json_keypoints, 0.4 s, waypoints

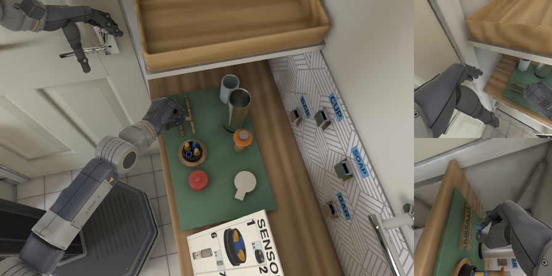R 479 85 60, 64 -4 -77, 38 89 26, 0, tips 15 36 125, 16 58 125, 6 44 69, -10 41 61, -22 40 55. L 354 226 242, 27 -34 -90, -77 -63 1, 96, tips 15 12 123, 21 -106 124, 4 -106 125, -13 -107 122, -28 -104 102. Base. Camera 410 -261 786, 15 34 -93, 93 -36 2
{"right": {"points": [402.6, 90.0, 152.7, 475.4, 76.1, 57.8, 482.9, 93.9, 63.1], "thumb": [14.9, 36.5, 124.7], "index": [16.0, 58.0, 125.2], "middle": [5.9, 44.3, 69.2], "ring": [-9.6, 41.1, 60.7], "little": [-21.6, 40.1, 55.2]}, "left": {"points": [320.9, 267.5, 349.4, 308.8, 189.4, 242.0, 398.5, 263.0, 241.1], "thumb": [15.0, 12.0, 123.1], "index": [21.1, -105.6, 124.2], "middle": [4.0, -106.2, 125.3], "ring": [-12.6, -106.9, 121.5], "little": [-28.2, -104.4, 102.2]}, "base": [0.0, 0.0, 0.000]}

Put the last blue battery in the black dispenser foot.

{"right": {"points": [396.3, 61.4, 181.2, 460.4, 58.0, 79.3, 473.2, 70.0, 88.9], "thumb": [15.6, 41.7, 123.3], "index": [16.6, 53.8, 123.9], "middle": [5.9, 44.1, 68.9], "ring": [-9.7, 40.6, 60.9], "little": [-21.4, 40.2, 55.0]}, "left": {"points": [321.1, 267.4, 349.4, 308.9, 189.4, 242.0, 398.6, 262.9, 241.1]}}
